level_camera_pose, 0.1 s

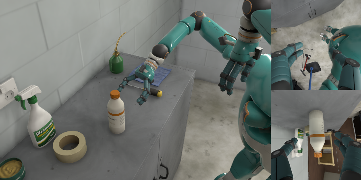R -27 659 839, -57 53 -63, 74 0 -68, 103, tips 0 -60 146, 12 59 147, -12 59 147. L 302 443 619, 0 100 0, 78 0 63, 72, tips 0 45 146, 12 -44 147, -12 -44 147. Camera 796, 0 60 80, 100 1 0
R493665460443553437574500432103t500500500i500500500m500500500 L575611405500600500578500563072t500500500i500500500m500500500

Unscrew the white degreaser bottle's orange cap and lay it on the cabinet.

R493665459443553438574500432095t500508500i500496500m500496500 Li500499500m500499500
